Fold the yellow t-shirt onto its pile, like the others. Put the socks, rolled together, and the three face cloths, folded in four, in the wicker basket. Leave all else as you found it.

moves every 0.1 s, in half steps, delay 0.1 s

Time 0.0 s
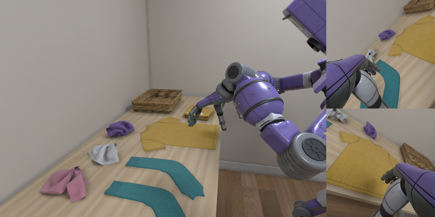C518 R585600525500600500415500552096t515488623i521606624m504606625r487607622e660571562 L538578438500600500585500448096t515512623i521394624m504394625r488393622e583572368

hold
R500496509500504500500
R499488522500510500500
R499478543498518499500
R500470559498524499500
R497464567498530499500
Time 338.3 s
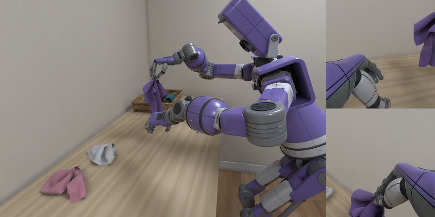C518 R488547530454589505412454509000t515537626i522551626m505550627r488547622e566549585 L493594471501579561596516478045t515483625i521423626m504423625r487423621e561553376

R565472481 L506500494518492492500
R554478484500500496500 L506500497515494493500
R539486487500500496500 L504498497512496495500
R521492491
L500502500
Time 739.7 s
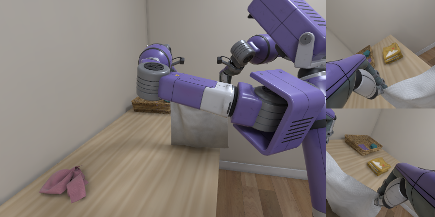C518 R564560491489599510500490599000t515537626i520549625m504549626r487547621e639514491 L510560506507599510478511403000t511454623i522453624m504448628r487453622e491530407

hold
hold
hold
hold
hold
hold
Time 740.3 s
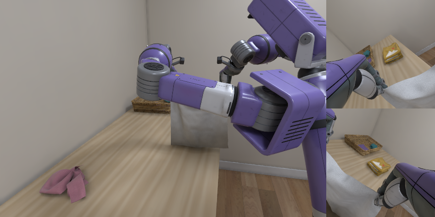C518 R564560491489599510500490599000t515537626i520549625m504549626r487547621e639514491 L510560506507599510478511403000t511454623i522453624m504448628r487453622e491530407

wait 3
R499500502 L493500505500498500500
R495502504503502499500e495486493 L485500510502498501500
R492508511504502497500e491484491 L478500515504498500500
R490510518506500497500e491486491 L473502520506496501500
R494514524506500497500e496496498 L478506527507496499500
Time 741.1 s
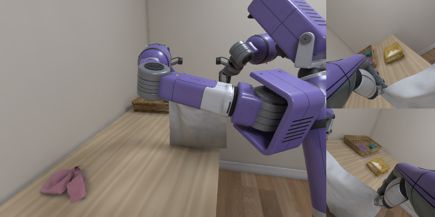C518 R563561492490599512501488599000t515537626i520549625m504549626r487547621e638512490 L507560508507599511479512403000t511454623i522453624m504448628r487453622e491530408

R500516530507500499500 L490512531507498499500
R504518534506500501500 L502516533509500500500
R507518533506500501500 L508518532507500499500
R510516533506500501500 L511516534508500498500
R510516533507502499500 L511518534508500498500
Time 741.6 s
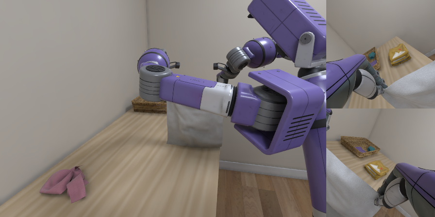C518 R563565500491598518501482598000t515537626i520549625m504549626r487547621e638513491 L505563516507598517481518404000t511454623i522453624m504448628r487453622e492533412

R510516533507502499500 L510520533507500499500
R510516533507500499500 L510518533510500499500
R511518534506500501500 L510516533510498499500
R511518534508500502500 L511516534510498499500
R511518534509502500500 L511518534510500499500
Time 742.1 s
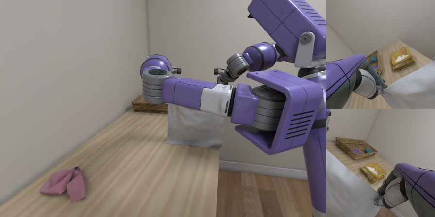C518 R566569509491597523501477597000t515537626i520549625m504549626r487547621e642516493 L508567525509597525481526405000t511454623i522453624m504448628r487453622e494536417

R511516534509502500500e508504502 L510518533511500497500
R512516532511500501500 L512518532511500497500
R511514529511500501500 L512516532510498499500
R510514524509500500500 L511514526510498499500
R507510520505502498500 L507508517
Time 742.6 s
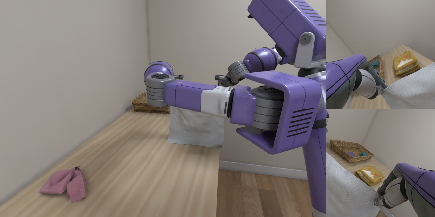C518 R569573518491594532502468595000t515537626i520549625m504549626r487547621e645519494 L511572534510594533482535408000t511454623i522453624m504448628r487453622e496540423

R504506509503500499500 L502506508503500499500
hold
R502500501
L500498500
hold
